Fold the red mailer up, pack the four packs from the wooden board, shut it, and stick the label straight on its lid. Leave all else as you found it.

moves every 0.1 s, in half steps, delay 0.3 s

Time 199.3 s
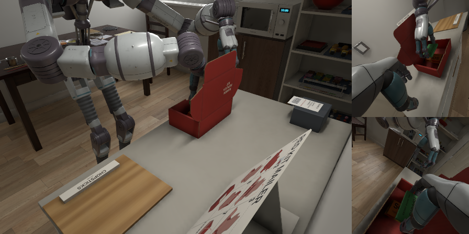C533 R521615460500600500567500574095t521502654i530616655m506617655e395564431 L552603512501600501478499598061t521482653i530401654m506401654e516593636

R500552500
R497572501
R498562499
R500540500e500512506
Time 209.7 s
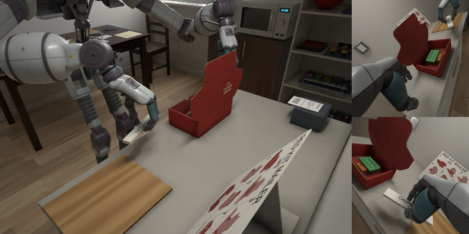C533 R469612415499600500593501463023t522536653i530579654m506579654e329558421 L553603512501600501478499598061t521482653i530401654m506401654e516593636

R583498573500494500500e593522505
R586500572e596522510
R587500570e596520515
R586504572e597520519
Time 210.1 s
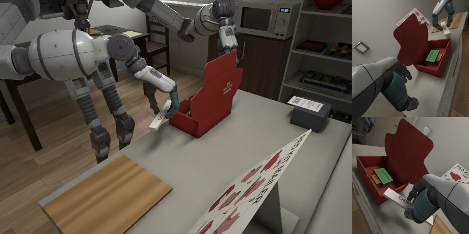C533 R485611431499600500596501473023t522536653i530579654m506579654e346561420 L552603512501600501478499598061t521482653i530401654m506401654e516593636

R586502572e598518523
R585504570e596516527
R578518565
R565534559
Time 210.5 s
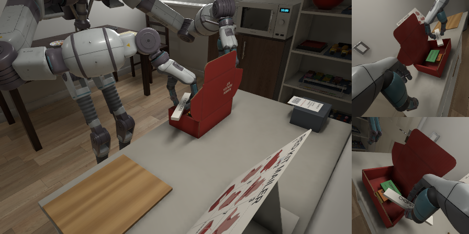C533 R503611445499600500597501474023t522536653i530579654m506579654e366566423 L552603512501600501478499598061t521482653i530401654m506401654e516593636

R541526536t500511497
hold
hold
R496500499
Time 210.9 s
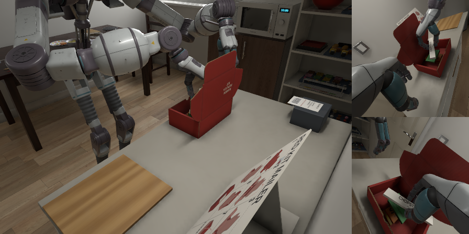C533 R519615459499600500597501474023t522536653i530579654m506579654e384570429 L553603512501600501478499598061t521482653i530401654m506401654e516593636

hold
hold
hold
hold
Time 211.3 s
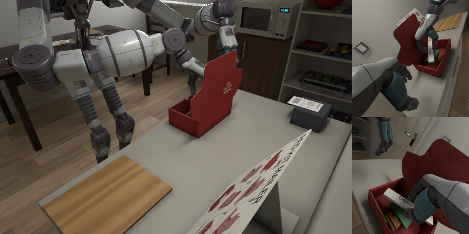C533 R521616460500600500597500474023t522536653i530579654m506579654e386571430 L552603512501600501478499598061t521482653i530401654m506401654e516593636

R500500500
hold
hold
hold
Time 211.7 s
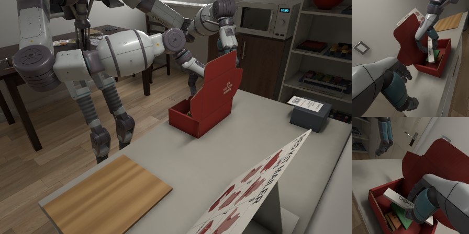C533 R521616460500600500597500474023t522536653i530579654m506579654e386571430 L553603512501600501478499598061t521482653i530401654m506401654e516593636

R501526498
R501548498
R498558499
R500540500e496512505
R500522500
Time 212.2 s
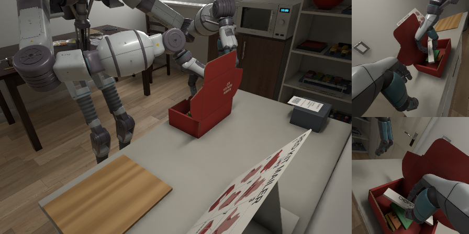C533 R521617460500600500597500474023t522536653i530579654m506579654e386572431 L553603512501600501478499598061t521482653i530401654m506401654e516593636

Rt500508498i500495499m501496499
Rt500503500i500498500m500499500
Rt500499500i500501500m500501500
R500502500
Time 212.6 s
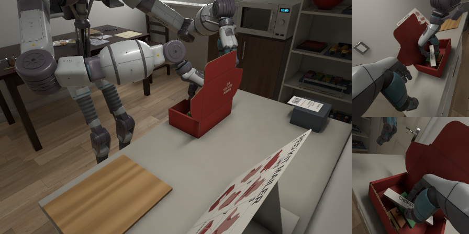C533 R521626460499600500597501474023t522536653i530579654m506579654e385575432 L553603512501600501478499598061t521482653i530401654m506401654e516593636

Ri500502500m500501500
Rt500500499m500501500
R500502500t500497500i500504500m500504500
Rt500493500i500509500m500510500
Rt500492500i500512500m500512499
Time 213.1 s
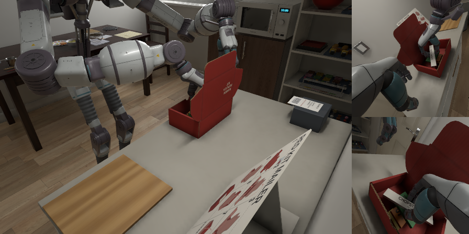C533 R521626460500600500597500474026t521533653i530580654m506580655e385575432 L552603512501600501478499598061t521482653i530401654m506401654e516593636

Rt500495500i500512500m500511499
Ri500509501m500507500
hold
hold
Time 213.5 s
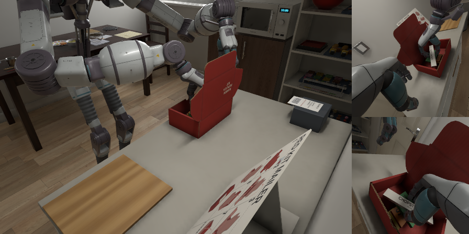C533 R521626460500600500597500474039t521528653i530587654m506588654e385575432 L552603512501600501478499598061t521482653i530401654m506401654e516593636

Ri500502500m500500501
Ri500501500m500499500
Ri500499500m500498500
Rm500497500
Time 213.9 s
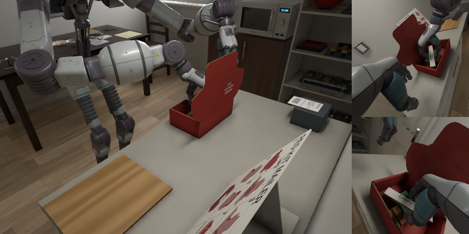C533 R521626460500600500597500474048t521526653i530594654m506594654e385575432 L552603512501600501478499598061t521482653i530401654m506401654e516593636

Ri500498500m500497500
R500494500
R500456500i500497500
R502412501500502500500i500499500m500499500
R504382499501508496500t500503500i500497500m500497500e512452483
R503384497502514494500i500499500m500499500e509454484
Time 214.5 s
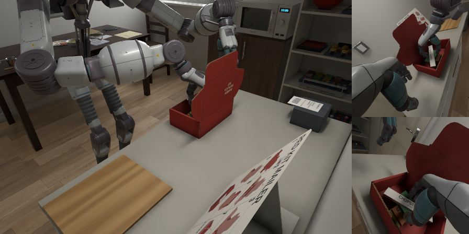C533 R521626460500600500597500474045t521526653i530592654m506591654e385575432 L552603512501600501478499598061t521482653i530401654m506401654e516593636

R506384494506522489500t501511498i500493499m500497499e508462488
R509386490506528487500t500501500i500498500m500499500e511468491
R511386491507530485500t500504500i500497500m500498500e515470494
R511386491507530485500t499495501i500502501m500501501e518470495
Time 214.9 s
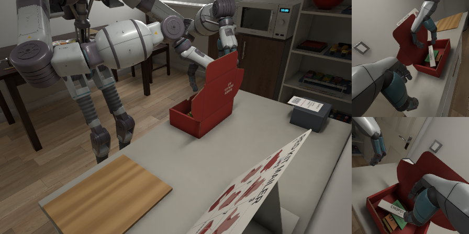C533 R522603460503600501595497468041t521528653i530589654m506589654e387567429 L552603512501600501478499598061t521482653i530401654m506401654e516593636

R514384490507530484500e522466497
R518392483507528485500i500501500
R538412466504526487500
R556446451503520490500
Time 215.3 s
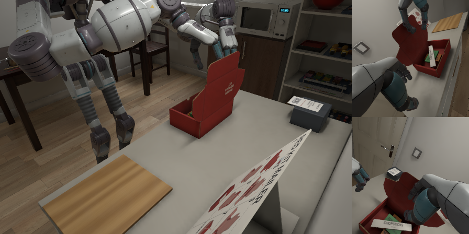C533 R524579458515599505585490448036t521531653i530587655m506587654e389561427 L553603512501600501478499598061t521482653i530401654m506401654e516593636

R553496452502512494500
R539534464e512508508
R519552481
R504546493t500502500i500499500m500498500
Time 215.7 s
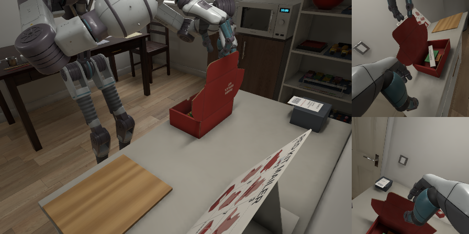C533 R533563451524597505574485434039t521528653i530588654m506588655e396555428 L552603512501600501478499598061t521482653i530401654m506401654e516593636

R497530501t500505500i500496500m500495500
Rm500495500
Rt500504500i500496500m500495500
R500502500t500503500i500496500m500495500
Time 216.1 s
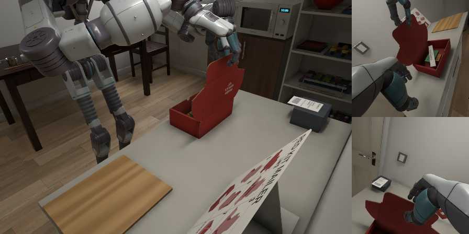C533 R536572447524597505573485434038t521529653i530587654m506587655e397558430 L552603512501600501478499598061t521482653i530401654m506401654e516593636

R500502500499500497500t500503500i500496500m500495500
Rt500503500i500496500m500494500
R497500501t500504500i500496500m500494500
Rt500504500i500496500m500494500 L503498497
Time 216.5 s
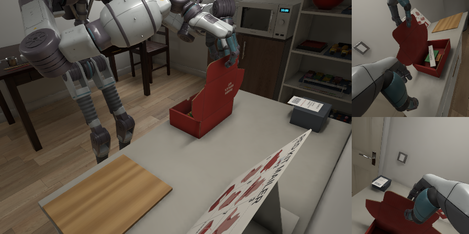C533 R536573447525597505573485434027t521534653i530582654m506581655e397559430 L553603512501600501478499598061t521482653i530401654m506401654e516593636

Rt500504500i500495500m500494500 L525490483498494506500
R500502500t500504500i500495500m500494500 L546484469494488513500
Rt500504500i500495500m500494500 L555482461490482518500
Rt500504500i500495500m500494499 L550486462489480522500
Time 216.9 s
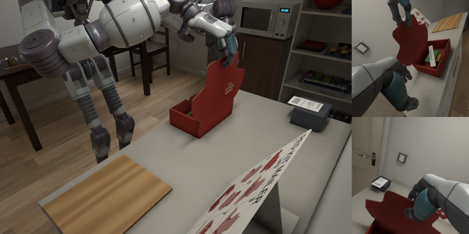C533 R536573448526597504573483434017t522538653i530577654m506573655e396559430 L553603512500600501478499598061t521482653i530401654m506401654e516593635

Rt500504500i500495500 L544488462488476523500
Rt500504500i500495500m500497500 L540492461488476523500
Rt500504500i500495500 L535500457488476523500
Rt500501500i500499500m500499500 L533502452488476523500
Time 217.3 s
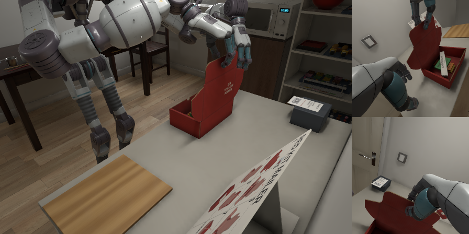C533 R536573447526597504573483434005t522543653i530571655m506566655e396560430 L563599504487599493466502594061t521482653i530401654m506401654e518593626

R500500500t501512496i500493497m500495497 L524504447488476523500
Rt503525490i499485493m501491495 L514506446489476522500
Rt504534484i499479489m501488493 L493506449490480518500
Rt504532485i499480490 L472504455491484514500
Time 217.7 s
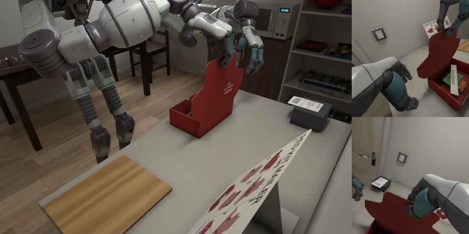C533 R536573448526597504573483434001t522545654i530567655m506565655e396559430 L569598494471594482450501587061t521482653i530401654m506401654e518594616

R500504500t504532485i499479490m501487493 L463506465
R499510502 L464506474
R499514502i498480490 L479504487
R500520500 L491504495
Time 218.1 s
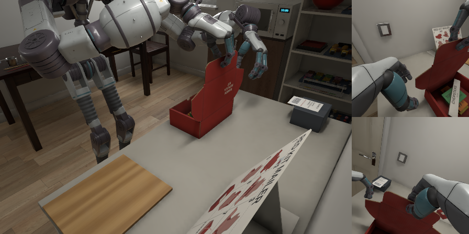C533 R536573448526597504573484434000t522548652i530565654m506564654e396560430 L567599484462588472439499579061t521482653i530401654m506401654e515598608

hold
R501520498 L503502499
hold
hold
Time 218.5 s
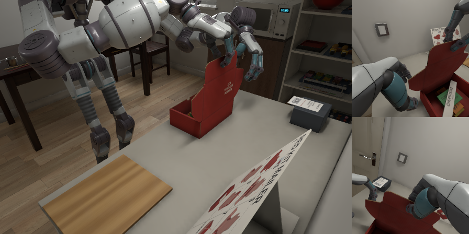C533 R536573448527596504573483434000t522548652i527565653m507565654e396560430 L563600481463588472439500579061t521482653i530401654m506401654e513600607

hold
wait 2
L504500495
L504498495
hold
